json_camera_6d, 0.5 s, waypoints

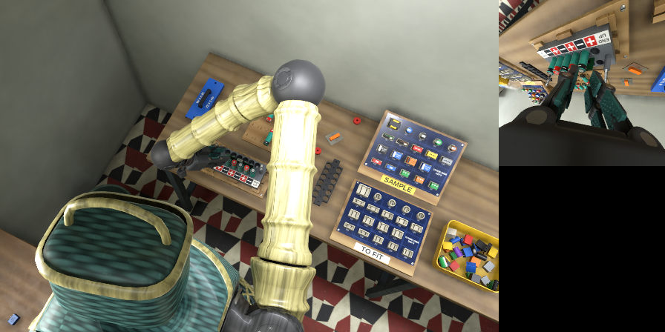R -98 -31 1444, 61 0 79, -42 -85 32, 22. Base. Camera 2269, 1 -35 -94
{"arm": {"position": [-0.098, -0.031, 1.444], "rotation": [-0.672, 0.526, 0.520, -0.416, -0.850, 0.322], "gripper": 0.022}, "base": [0.000, 0.000, 0.000]}

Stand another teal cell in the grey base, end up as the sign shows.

{"arm": {"position": [-0.060, -0.067, 1.428], "rotation": [-0.761, 0.621, 0.186, -0.560, -0.775, 0.294], "gripper": 0.022}, "base": [0.000, 0.000, 0.000]}
